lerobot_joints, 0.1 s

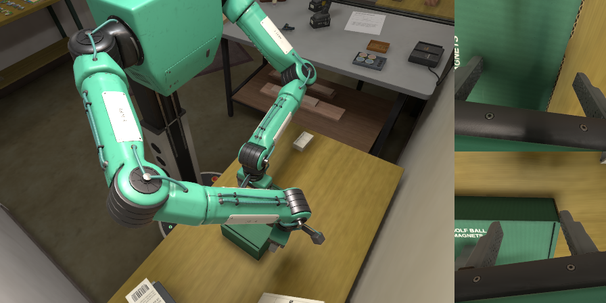R joints 80 31 -114 81 91 -65 40, 595 -197 999, -14 -2 -99, 20 -98 -1, 70. L joints 49 7 -90 89 47 -84 -6, 442 -89 951, 5 -1 -100, -100 1 -5, 110. Torso joints 908. Base. Camera 758 -548 1843, -45 48 -76, 79 61 -8
{"right_j1.pos": 79.5, "right_j2.pos": 30.8, "right_j3.pos": -114.0, "right_j4.pos": 81.4, "right_j5.pos": 90.9, "right_j6.pos": -65.5, "right_j7.pos": 39.7, "right_grip.pos": 63, "left_j1.pos": 49.4, "left_j2.pos": 6.7, "left_j3.pos": -90.1, "left_j4.pos": 88.8, "left_j5.pos": 46.6, "left_j6.pos": -83.8, "left_j7.pos": -6.2, "left_grip.pos": 100, "t1.pos": 908.1, "forward.pos": 0.0, "left.pos": 0.0, "turn_left.pos": 0.0}

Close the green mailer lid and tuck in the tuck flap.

{"right_j1.pos": 84.0, "right_j2.pos": 35.8, "right_j3.pos": -119.4, "right_j4.pos": 92.1, "right_j5.pos": 77.8, "right_j6.pos": -64.5, "right_j7.pos": 43.1, "right_grip.pos": 61, "left_j1.pos": 49.1, "left_j2.pos": 6.5, "left_j3.pos": -89.9, "left_j4.pos": 87.8, "left_j5.pos": 47.5, "left_j6.pos": -83.7, "left_j7.pos": -6.7, "left_grip.pos": 100, "t1.pos": 907.9, "forward.pos": -0.1, "left.pos": 0.0, "turn_left.pos": 0.0}
